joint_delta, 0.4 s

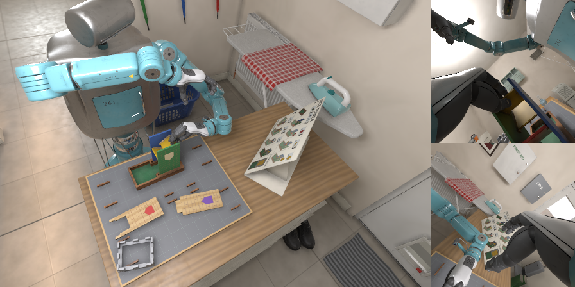R joints 132 -3 -93 70 134 -46 -15, 420 211 1249, 6 25 -97, 7 96 26, 79, tips 15 0 125, 21 94 126, 4 94 125. L joints 31 43 -21 104 135 -66 -75, 413 118 1038, -1 -83 -55, 5 55 -83, 1, tips 15 -39 124, 21 -55 125, 4 -54 125. Torso joints 294. Base. Camera 954 -114 1814, -47 39 -79, 51 85 12

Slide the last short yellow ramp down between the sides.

R500500500500500500500501t500500500i500499500m500500500 L501509510499509492504507t500504500i500496500m500497500 B500500500
